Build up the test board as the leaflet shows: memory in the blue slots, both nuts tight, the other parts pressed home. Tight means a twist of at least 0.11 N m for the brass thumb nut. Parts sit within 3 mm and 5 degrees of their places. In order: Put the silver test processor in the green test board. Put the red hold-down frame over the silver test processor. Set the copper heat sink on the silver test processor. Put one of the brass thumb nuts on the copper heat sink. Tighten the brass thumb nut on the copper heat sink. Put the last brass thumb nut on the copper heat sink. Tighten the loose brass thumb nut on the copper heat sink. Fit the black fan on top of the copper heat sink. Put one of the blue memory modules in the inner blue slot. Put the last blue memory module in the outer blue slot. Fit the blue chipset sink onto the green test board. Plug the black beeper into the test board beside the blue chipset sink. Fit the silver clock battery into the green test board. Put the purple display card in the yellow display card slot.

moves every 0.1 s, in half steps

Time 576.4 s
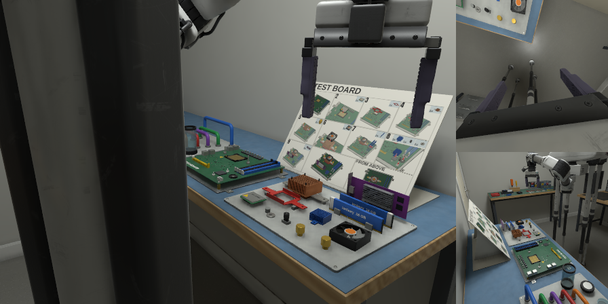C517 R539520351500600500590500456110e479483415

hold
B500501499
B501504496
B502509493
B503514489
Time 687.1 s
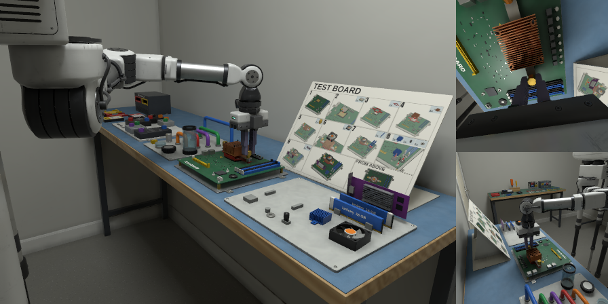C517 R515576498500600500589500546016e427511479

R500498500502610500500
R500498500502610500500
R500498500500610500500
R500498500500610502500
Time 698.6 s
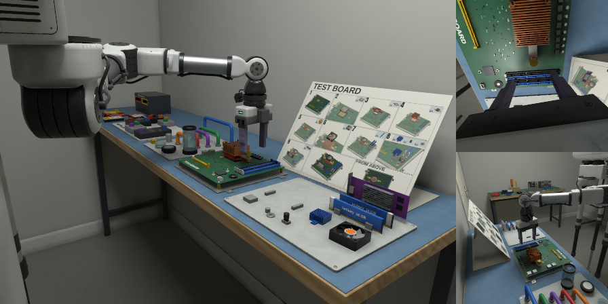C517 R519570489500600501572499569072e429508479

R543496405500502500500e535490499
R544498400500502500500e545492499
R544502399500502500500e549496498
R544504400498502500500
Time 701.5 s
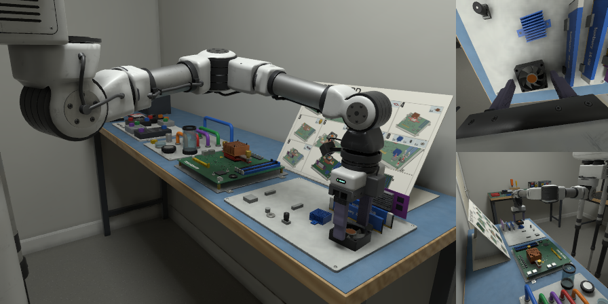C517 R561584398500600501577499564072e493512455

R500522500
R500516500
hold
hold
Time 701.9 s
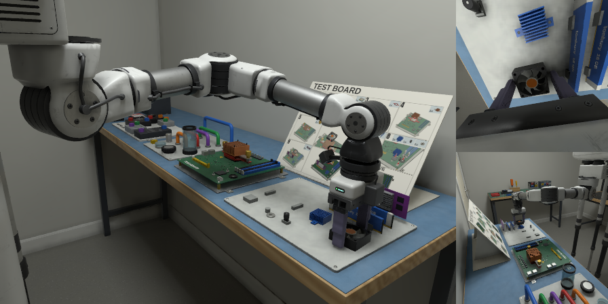C517 R561588398500600501577499564072e494514455

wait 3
R500500500500500500460
R500500500500500500460
R500500500500500500460
hold
hold
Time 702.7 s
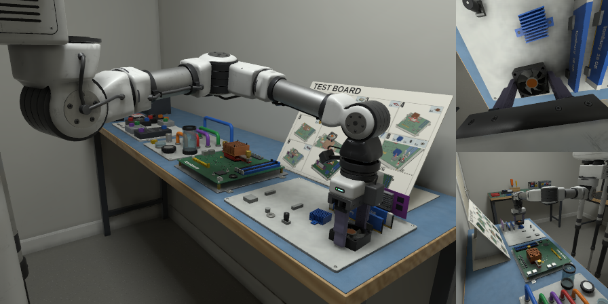C517 R561587398500600501577499564058e494513455

R500500500500500500460
R500500500500500500490
R500500500500500500490
R500500500500500500490
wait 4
R499484504
R493466514
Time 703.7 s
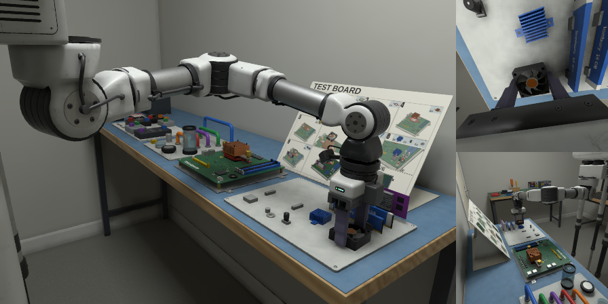C517 R561586398500600501577499564057e494513456

R479460543
R467466573500502500500
R458472591
R455474596500502500500
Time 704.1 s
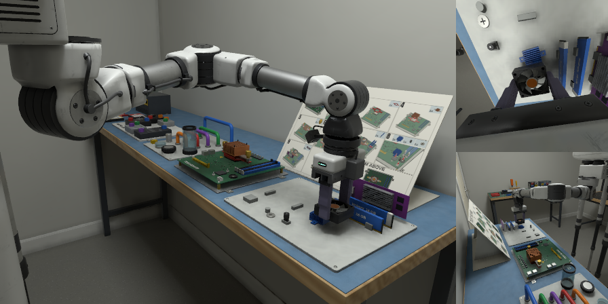C517 R554579411501600501577499564057e482508464

R454478598500502500500
R454480598500502502500
R456482598500502502500
R456482598500502500500e418500530
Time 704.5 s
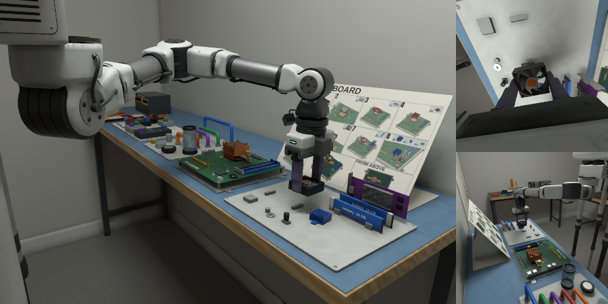C517 R544574432500600500578499562057e464506472

R454484598500502500500
R454484598
R454484598500502500500
R454486598
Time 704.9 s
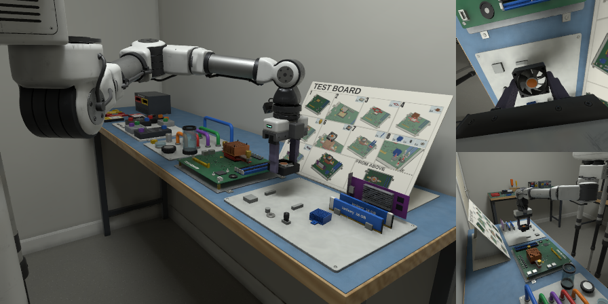C517 R534571454501600500579499561057e447506477

R454486598500502502500
R456486598500504502500
R456488600
R454490600502502500500
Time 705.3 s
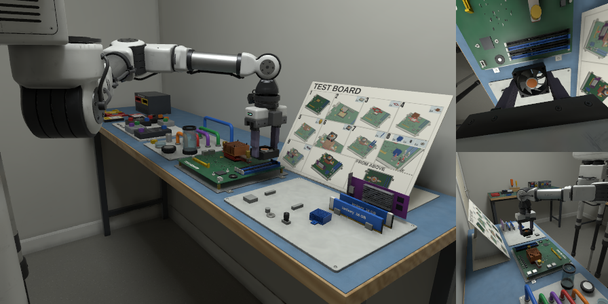C517 R524568475500600500580500559057e434506478

R454490598
R454490598500502500500
R454494600500502500500
R456496598
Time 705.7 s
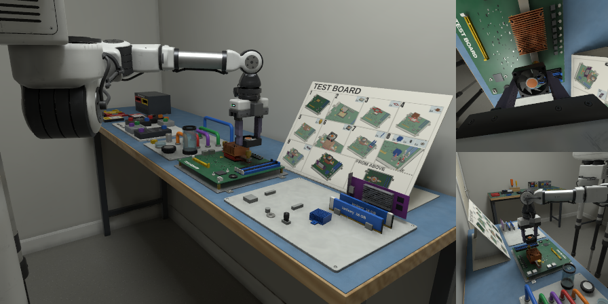C517 R513566496500600500581500558057e425506478

R461500584502502502500
R469504566
R482508541
R492508520
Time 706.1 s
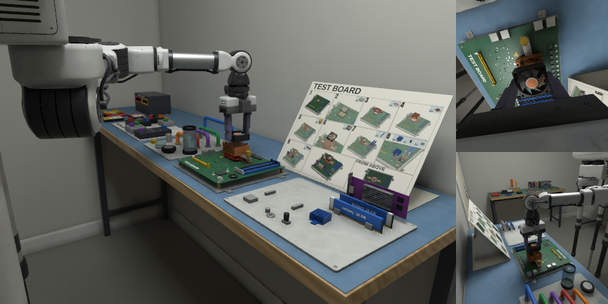C517 R506567511500600500582500558057e423508478

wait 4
R500500500
hold
hold
R500504498
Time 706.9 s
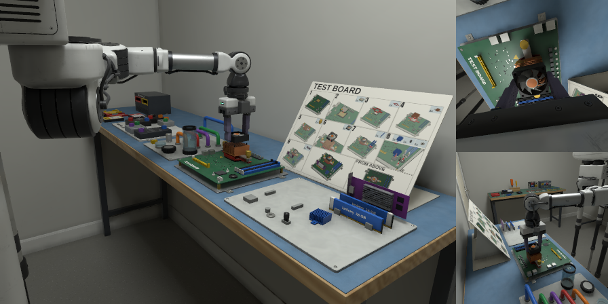C517 R506567511500600501582500558057e423508478

R500508498500502500500
R500508500
R500506500
R500506500
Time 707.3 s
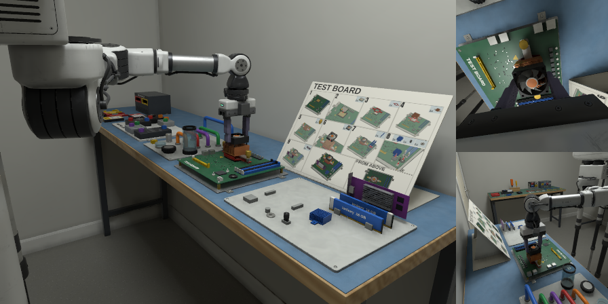C517 R506569511500600501582500557057e422509478

R498508500
R500508500
R500506500
R500508500
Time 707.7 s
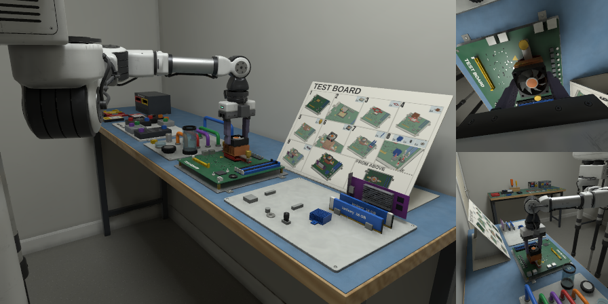C517 R506570511500600501582500557057e422510478

R500512500
R500516500
R500522500
R500528500
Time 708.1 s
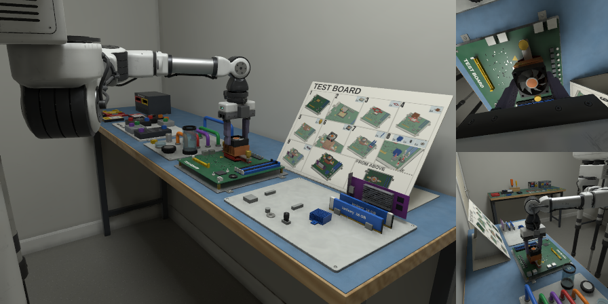C517 R506571511500600501582499557057e422510478

R500534500
R500540500
R500544500
R500546500
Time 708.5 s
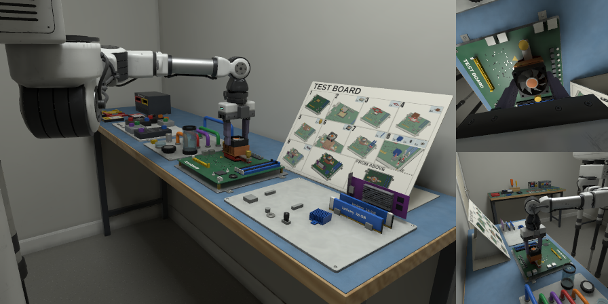C517 R506571511500600501582499557057e423510478

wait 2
R500544500
R500532500
R500518500
R500508500
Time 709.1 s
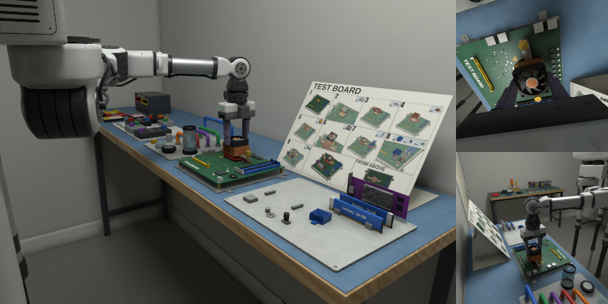C517 R506571511500600501582500557057e422510478

R500498500
R500496500
hold
hold
R500500500500500500500
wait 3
R500500500500500500511
hold
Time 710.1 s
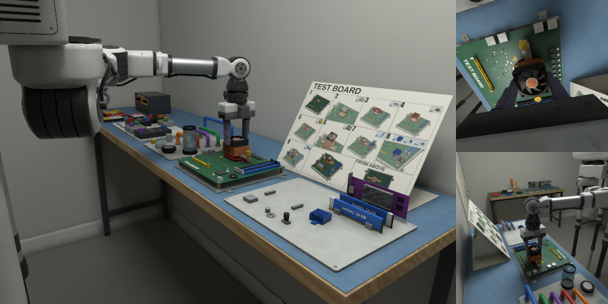C517 R506571511500600501582499557057e422510478

hold
hold
hold
hold
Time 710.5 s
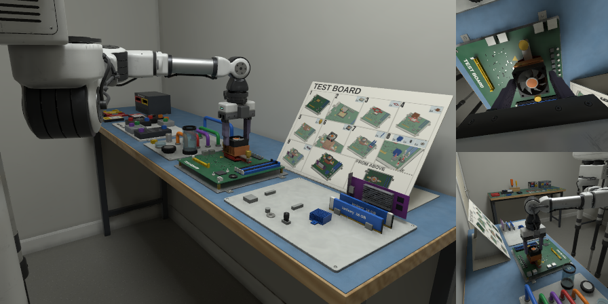C517 R506571511500600501582499557068e422510478

R500496500
R500488500
R498480500
R498480500
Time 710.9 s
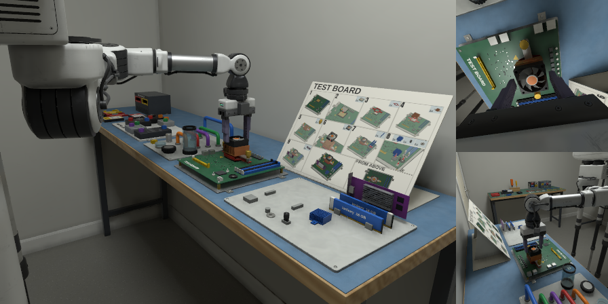C517 R506568511500600501582499557068e422509478

R500484500
R500490500
hold
hold
hold
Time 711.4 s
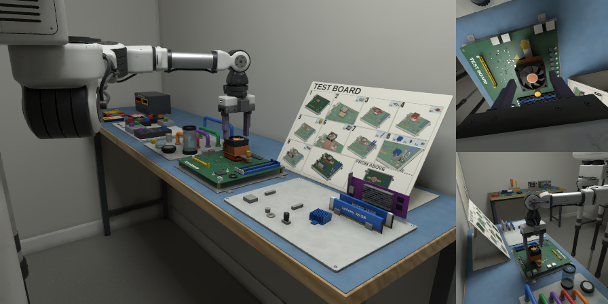C517 R506566511500600501582500557068e422507478

R509494486500500500460
R520488469500500500460
R537488445500500500460
R549494426
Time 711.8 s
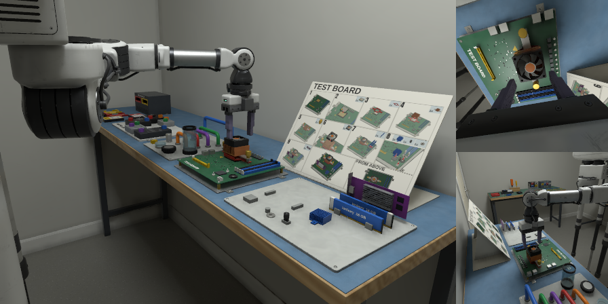C517 R510564505500600501582499557068e424506478

R557500414
R559502412
R559504412500500500461
R557506412
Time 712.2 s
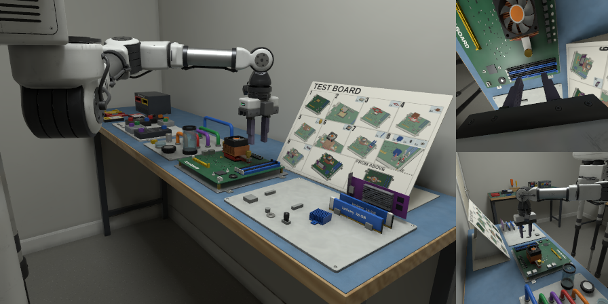C517 R523564486500600501582499557030e433504478

R556508410
R558508410
R559508412498500498500
R559510412
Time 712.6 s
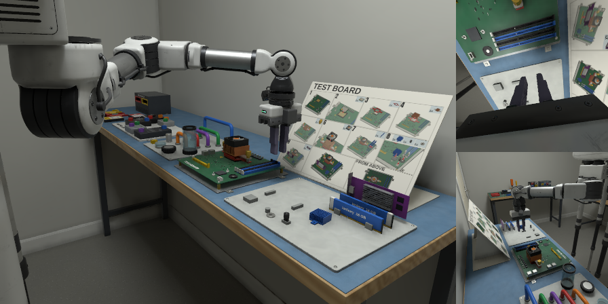C517 R535566467500600501582499557020e446504477

R559512412
R559512412
R559512414
R559514414
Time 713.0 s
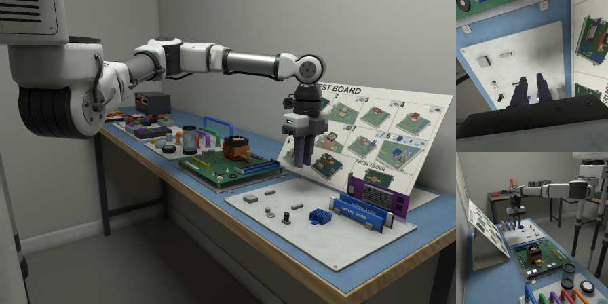C517 R548569448500600501582499557020e462505473

R557516412
R557516412
R557518414
R556520416
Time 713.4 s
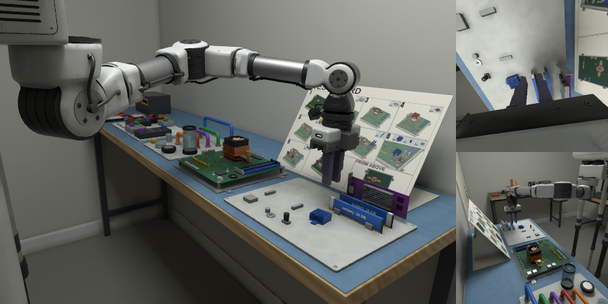C517 R561572429500600501582499557020e479507465

R546522431
R536520447
R520516469
R509512486
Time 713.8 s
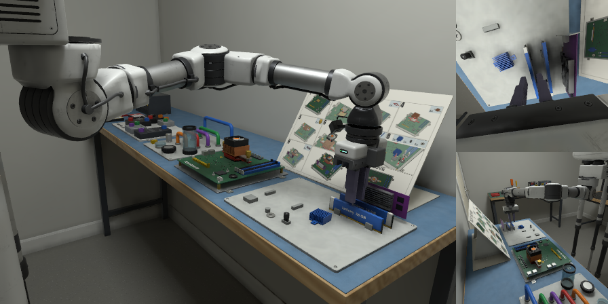C517 R569577417500600501582499557020e489509459

R503506497
hold
hold
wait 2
R500508500
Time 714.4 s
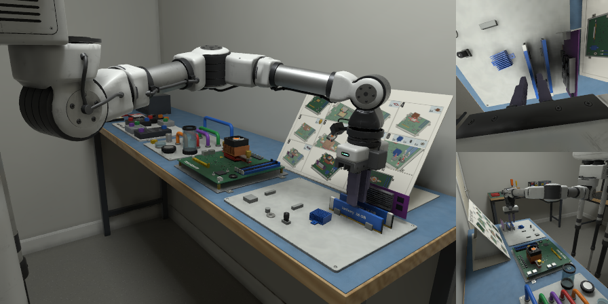C517 R569577417501600500582499557020e490510458

R500518500
R500524500
R498522500
R498518500
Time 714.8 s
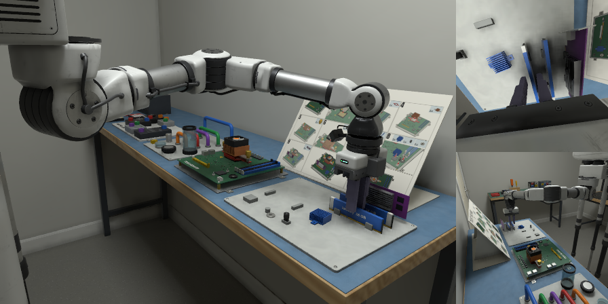C517 R569582417501600500582499557020e490512458

R500512500
R502506500
hold
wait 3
R500500500500500500480
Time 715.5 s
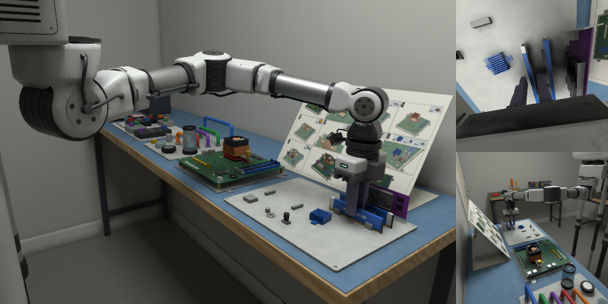C517 R569583417501600500582499557020e490513458

hold
hold
hold
hold
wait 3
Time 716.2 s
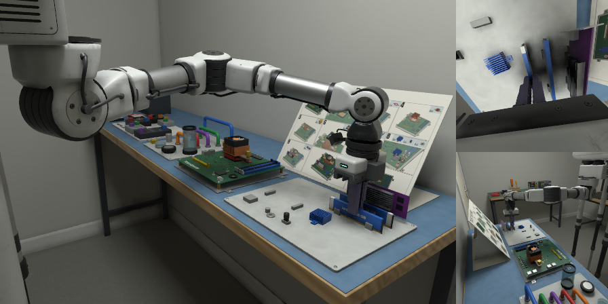C517 R569583417501600500582499557005e490513458

R500486500
R497470503500498500500
R488462519500488500500
R475464536500478500500
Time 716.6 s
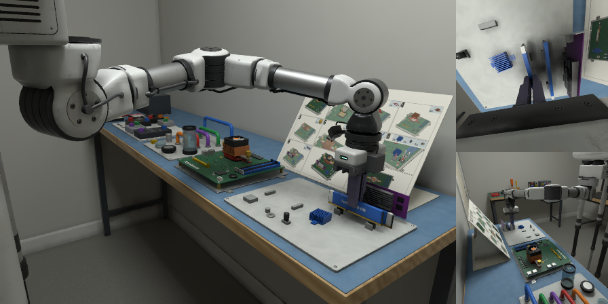C517 R568578419501600501580499560005e488510459

R467472548500470500500
R463478555500464500500
R461484557500464502500
R461488557500464502500
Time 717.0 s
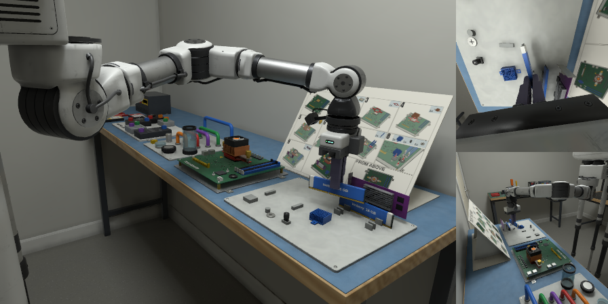C517 R560573430501600501563499578005e478506466

R461490557500464500500
R461490557500462500500
R461492557498462500500
R461494557498464500500
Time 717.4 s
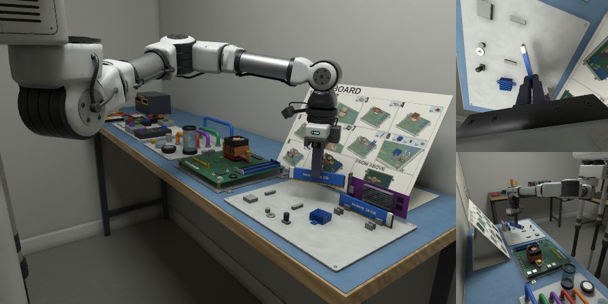C517 R552571442501600500539499592005e467503471

R461494557500464500500
R461494557502464502500
R461496557500464502500
R461498557500464500500e452500512
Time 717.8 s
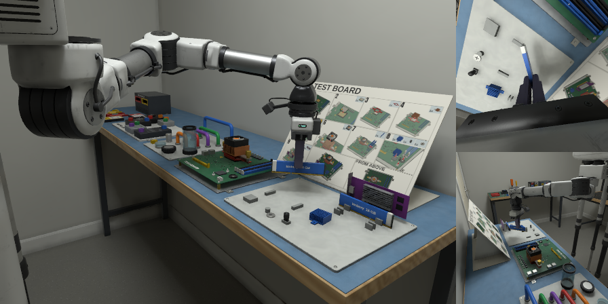C517 R543570455500600501513499599005e456501474

R461498557500462500500
R461498557500462500500
R461500557500464500500
R461502557500464500500
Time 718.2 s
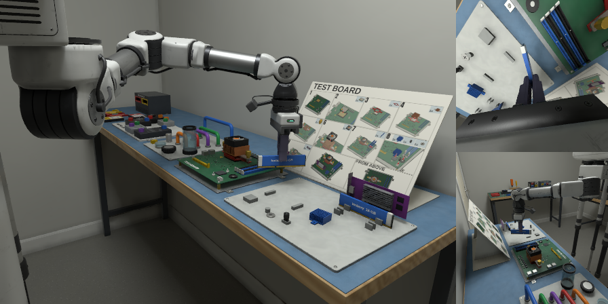C517 R535570467500600500485500599005e446501476

R464502559500464500500
R463502557500464500500
R461504557500464502500
R463508555500464502500
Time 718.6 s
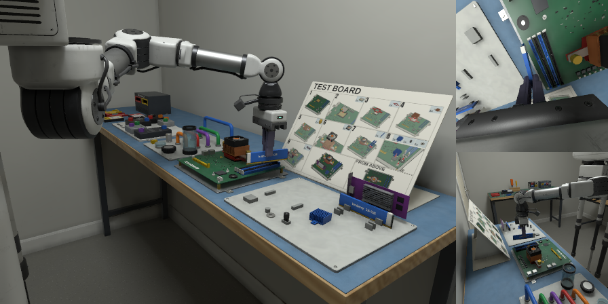C517 R526570479500600500459500591005e438500477

R469510548500470500500
R477512536500478500500
R484510522502486500500
R494510510502494500500
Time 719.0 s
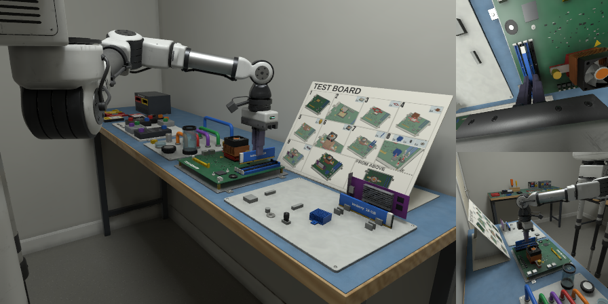C517 R521573487500600500443500582005e433501477

hold
hold
hold
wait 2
R500504500
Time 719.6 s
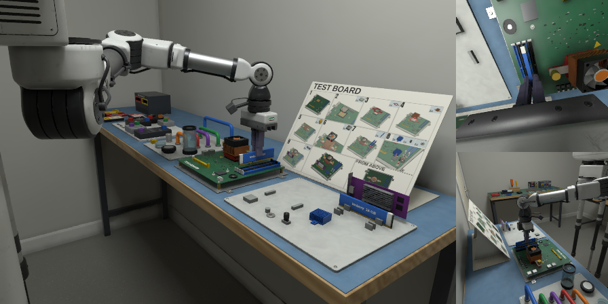C517 R521574488500600501443499582005e433501477

R500508500
R500508500
R500506500
R500506500
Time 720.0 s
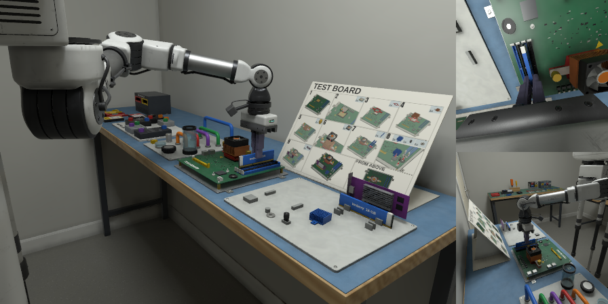C517 R521575488500600501443499582005e433502477

R500508500
R500508500
R500510500
R500514500
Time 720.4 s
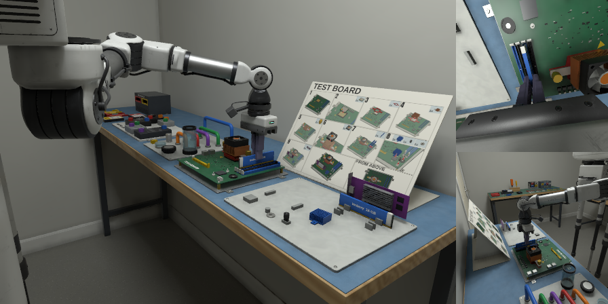C517 R521576488500600501443499582005e433502477

R500518500
R500524500
R500526500
R500532500
